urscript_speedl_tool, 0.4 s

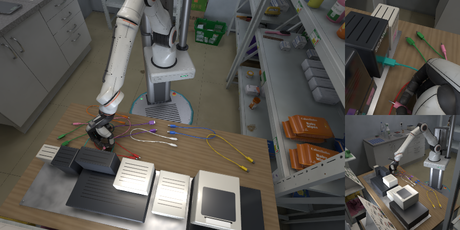R -279 784 340, 24 87 -43, -88 38 28, 0, tips 25 53 155, 26 77 157, 9 65 86, -15 62 77, -32 61 70. Base. Camera 810, 5 82 57, 100 -5 0

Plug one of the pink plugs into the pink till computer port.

speedl(in_tool([-0.001, 0.003, -0.004, 0.00, 0.00, 0.00]), a=5)
rq_move(255)
set_thumb([0.000, 0.000, 0.000])
set_index([0.000, 0.000, 0.000])
set_middle([0.000, -0.003, 0.006])
set_ring([0.001, -0.002, 0.005])
set_little([0.001, -0.002, 0.002])
set_base([0.000, 0.000, 0.000])
